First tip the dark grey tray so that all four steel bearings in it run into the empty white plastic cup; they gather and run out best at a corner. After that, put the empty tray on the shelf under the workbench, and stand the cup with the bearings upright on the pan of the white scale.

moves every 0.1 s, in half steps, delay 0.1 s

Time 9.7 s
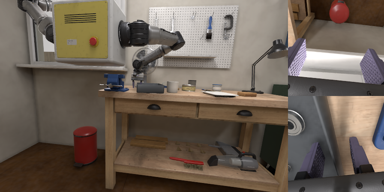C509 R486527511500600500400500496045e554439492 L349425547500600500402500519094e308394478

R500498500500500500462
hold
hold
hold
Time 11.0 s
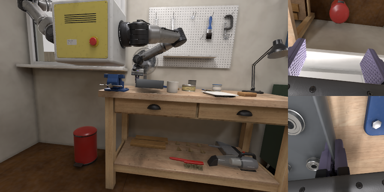C509 R485515512495600497400496502003e556434488 L349425547500600500402500519094e308394478

R489424522488526516500
R491426524488528516500
R496432525488528516500
R500436528489528518500
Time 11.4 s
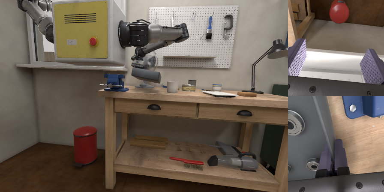C509 R482499516481598490404484523003e559428483 L349425547500600500402500519094e308394478

R507440529489528520500
R511442531491528520500e516494475
R517446530493528519500e518496473
R523448529493530521500e520500471
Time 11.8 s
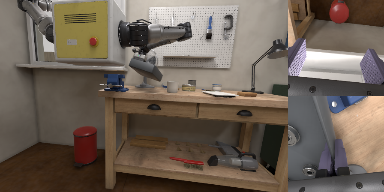C509 R483486522464592488415472544003e563428478 L348425547500600500402500519094e308394478

R529452528495530521500
R533456527495530519500
R538458525497528519500
R544460522499528520500
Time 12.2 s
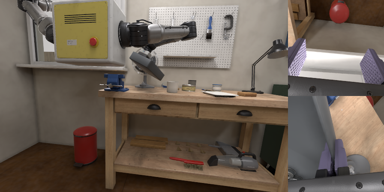C509 R489475528446584494433461563003e568429471 L349425547500600500402500519094e308394478

R549464519499530520500
R553468516501530520500
R556472512501528520500
R560474509503528522500
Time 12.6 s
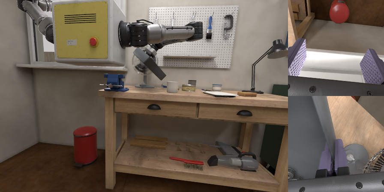C509 R499468533433574508456451575003e575434461 L349425547500600500402500519094e308394478

R561476505503528520500e523516442
R559478501503526518500e520510442
R548482499502520514500
R536488499502516510500
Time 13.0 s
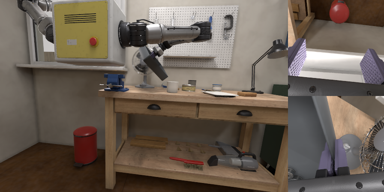C509 R512463534425561525481444580003e580438448 L349425547500600500402500519094e308394478

R520492501
hold
R500498500498500500500
hold
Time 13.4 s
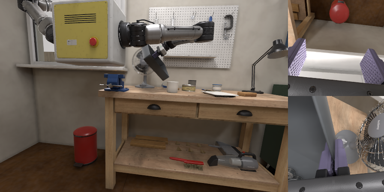C509 R517461534424557531489442581003e581439443 L348425547500600500402500519094e308394478

R502500498
R513496494501500506500
R528490488504500516500
R544484481508500523500
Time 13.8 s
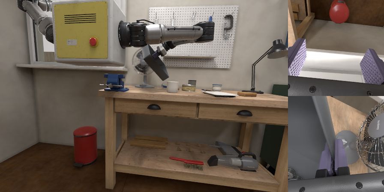C509 R517461533423555532491441580003e582440442 L348425547500600500402500519094e308394478

R551482478510500527500
R559480475511500531500
R563480474511500533500
R563482474511500533500
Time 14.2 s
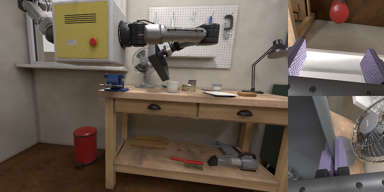C509 R528457529414536536504434575003e584446432 L348425547500600500402500519094e308394478

R561484474513500530500
R559486477510500529500
R557490477510500529500
R557492477510500529500
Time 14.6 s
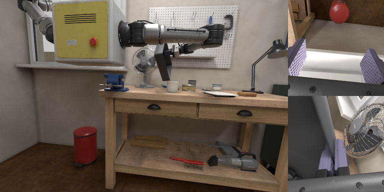C509 R541454523408512538519430569003e584450424 L348425547500600500402500519094e308394478

R559496475510500529500
R561500474510500529500
R561504474510500529500
R561506474510500529500
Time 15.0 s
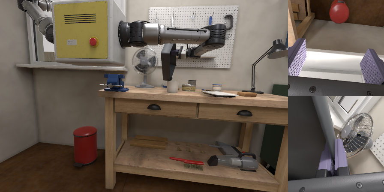C509 R554453518408488538535430563003e584452420 L348425547500600500402500519094e308394478

R559510477511500531500
R559514477511500531500
R557518477510500529500
R555520477510500527500
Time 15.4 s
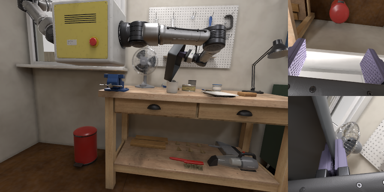C509 R568455512413465536550434557003e584454420 L349425547500600500402500519094e308394478

R550520480510500525500
R540518484509500521500
R528516488506500515500e502502514
R515510494502500510500
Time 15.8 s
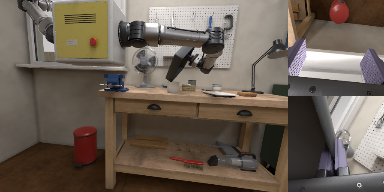C509 R579460508421448532561440552003e584456422 L349425547500600500402500519094e308394478

R506502499501500504500
hold
hold
hold
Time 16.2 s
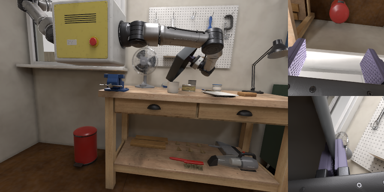C509 R581461507423444532563442551003e584456424 L349425547500600500402500519094e308394478

R498498500500500502500
R494488501500500500500
R486470502497502494500
R483456495494506487500
R485452480491510481500
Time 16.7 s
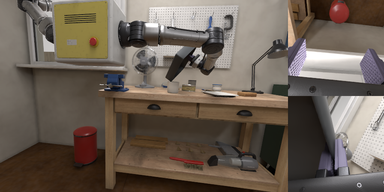C509 R579458507422446532563441551003e584456422 L348425547500600500402500519094e308394478

R492456461489514479500
R499462441487518480500
R509472426487524480500
R518482416486526478500e467500388
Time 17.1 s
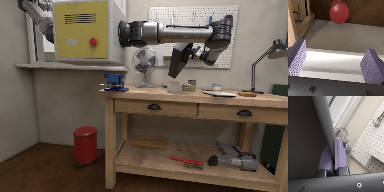C509 R577449500419461544558435549003e582453405 L349425547500600500402500519094e308394478

R523488413485526478500e461504393
R527490415483526480500
R530492419483526482500
R535494422483526482500
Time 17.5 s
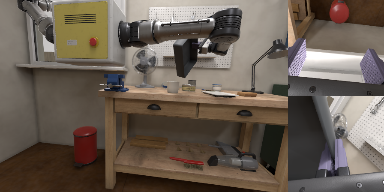C509 R582446481425480563556431545003e575453382 L349425547500600500402500519094e308394478

R539496423481526483500
R543500423479526483500
R547504424477526483500
R553506425475524484500
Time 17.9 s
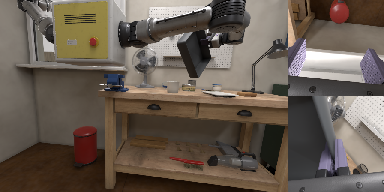C509 R590445464438500578556430544003e565448367 L348425547500600500402500519094e308394478

R557510424476522486500
R561514424474522486500
R558522432472522486500
R549530448472520486500
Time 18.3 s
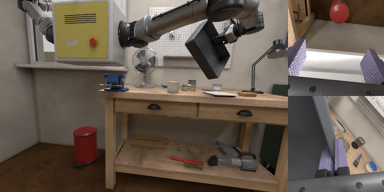C509 R602448448454523586555431548003e558441359 L348425547500600500402500519094e308394478

R534542469470518488500
R517556491468516489500
R500566512468514489500
R488572526466514491500
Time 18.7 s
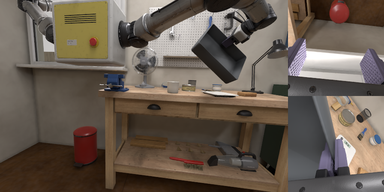C509 R610457440469546583555437555003e555434358 L349425547500600500402500519094e308394478

R480578529464512491500e500452516
R478582530464508489500e506452523
R476586526464506489500e511454531
R473592520464504491500e518458540
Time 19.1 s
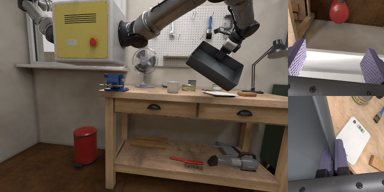C509 R606474446481568571556448565003e555425361 L349425547500600500402500519094e308394478

R470594517464502491500
R470596513462500492500
R469598509462498492500
R466600505462496492500
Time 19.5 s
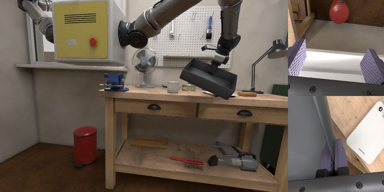C509 R600495450488586550553463576003e560417371 L348425547500600500402500519094e308394478

R463600498464496491500
R462598492464494491500
R462594488466494491500
R459594484469492493500
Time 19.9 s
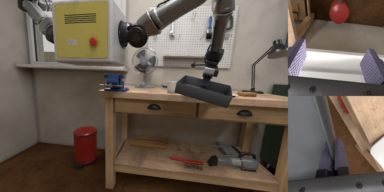C509 R593516450494597525548481585003e568412390 L349425547500600500402500519094e308394478

R459592480471494494500e536526590
R458586476475496494500e533540568
R460574474483496495500
R464558475491498497500
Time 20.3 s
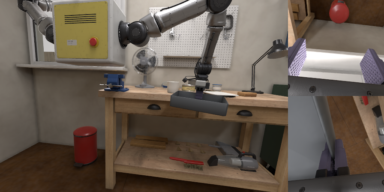C509 R584537446499600505544496590003e576417409 L349425547500600500402500519094e308394478

R473540480
R486518488
hold
R500498500498500500500
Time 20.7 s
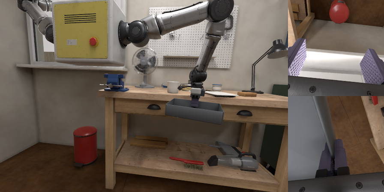C509 R578546442500600502543499590003e579424410 L348425547500600500402500519094e308394478

hold
R500498500
hold
hold
R500500500
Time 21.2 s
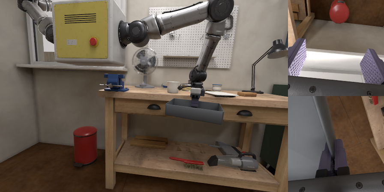C509 R578546442500600501543499590003e579424410 L349425547500600500402500519094e308394478

R500506500e500504502 L500506500e500506500
R500512500e500512502 L500514500e500514500
R500520498e498520500 L500522500e500522500
R500528498e498526500 L500528500e500530500
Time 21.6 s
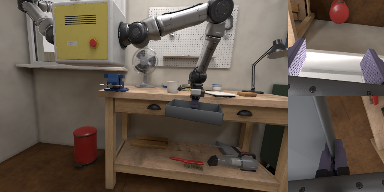C509 R578548442500600501543499590003e579426410 L348427547500600500402500519094e308395478

R500536500e498534502 L500536500e500538500
R500542500e500542502 L500542500e500542500
R500548500e502548500 L500550500e498544500
R500550498e504552499 L500552500e496544501
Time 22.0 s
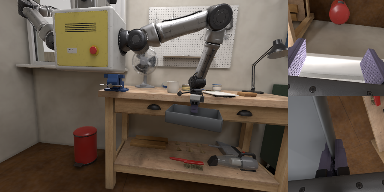C509 R578556442500600501543499590003e579433410 L348435547500600500402500519094e308403478

R500542500e500542500 L500544500e498540500
R500538500e500540500 L500540500e500540500
R500540500e500540500 L502540500e500540500
R498538498e500538500 L502538500e500540500
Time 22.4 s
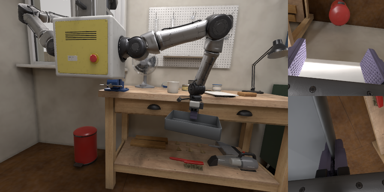C509 R578566442500600501543499590003e580444410 L348445547500600500402500519094e308412478

R498538500e500538500 L500540500e500540500
R500538500e500538502 L500540500e500540500
R500538500e498536502 L500538500e500538500
R500536500e498536500 L500536500e502538500
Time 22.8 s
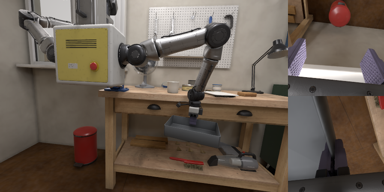C509 R578575442500600501543499590003e580452410 L349454547500600500402500519094e308421478

R500540500e500540500 L500540500e500542500
R500540498e500540500 L500540500e500542500
R500542500e500542500 L500544500e500542500
R500540500e500540500 L500542500e500542500
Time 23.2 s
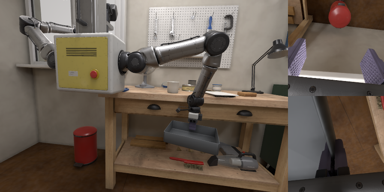C509 R578584442500600501543499590003e580461410 L348463547500600500402500519094e308430478

R500538500e500538502 L500540500e500540500
R500536500e500536502 L500538500e500538500
R500538500e500538500 L500538500e500538500
R500536498e500536500 L500538500e500538500
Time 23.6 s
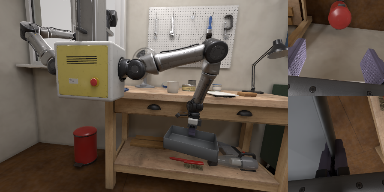C509 R578592442500600501543499590003e580470410 L348471547500600500402500519094e308439478

R500536498e500536500 L500538500e500538500
R500536500e500536502 L500536500e502538500
R500538500e500538502 L500538500e502540500
R500540500e500540500 L500540500e500542500
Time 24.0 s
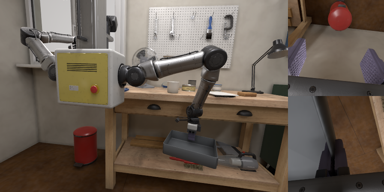C509 R578601442500600501543499590003e580478410 L348480547500600500402500519094e308447478

R500540500e500540500 L502542500e500540500
R500542500e500542500 L502542500e500540500
R500542500e500542500 L500542500e500542500
R498540498e500540500 L500542500e500542500
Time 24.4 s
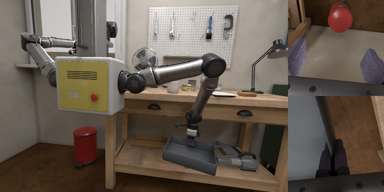C509 R578610442500600501543499590003e580487410 L349489547500600500402500519094e308456478

R498540498e500538502 L500542500e500542500
R500540500e500540502 L500542500e500542500
R500540500e500540500 L500540500e500542500
R500536500e498536500 L500536500e502540500
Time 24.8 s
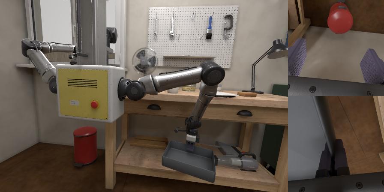C509 R578619442500600501543499590003e580496410 L348498547500600500402500519094e308465478

R500530500e496528503 L500530500e504538499
R500520500e496520503 L500522500e504528499
R500512500 L500514500e502516500
R500506500
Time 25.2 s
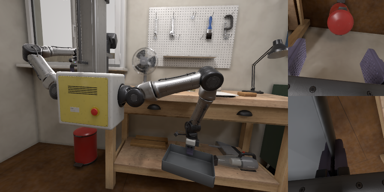C509 R578624442500600501543499590003e579503410 L348504547500600500402500519094e308473478

hold
L500502500
hold
hold
R488510516498508500500
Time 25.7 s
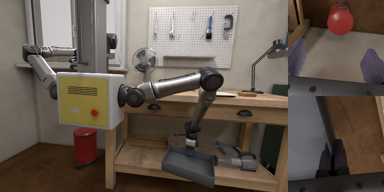C509 R578625442500600501543499590003e579503410 L348504547500600500402500519094e308474478

R475524536498516500500
R464534554498522500500
R455540566500526500500
R451546574500530500500
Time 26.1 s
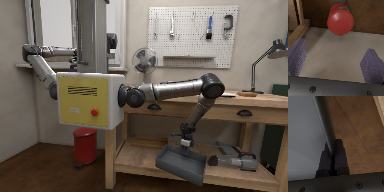C509 R572631451500600500554500584003e581512409 L348504547500600500402500519094e308474478

R447550579500532502500
R447550579498534502500
R445550579498534500500
R445550579500532500500
